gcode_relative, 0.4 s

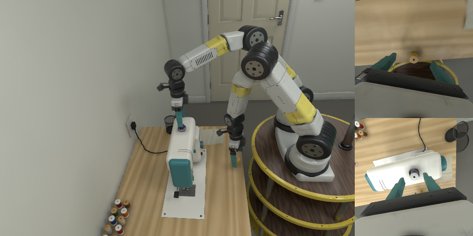R 636 12 327, 0 0 -100, -1 -100 0, 60. L 360 1 56, -10 3 -99, -32 -95 0, 110. Camera 465 884 1030, 17 -77 -61, -99 -12 -11

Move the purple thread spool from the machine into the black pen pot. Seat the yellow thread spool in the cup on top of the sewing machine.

T1 G91 G1 X1.5 Y-1.2 Z-13.2
T2 G91 G1 X0.7 Y0.5 Z-13.6
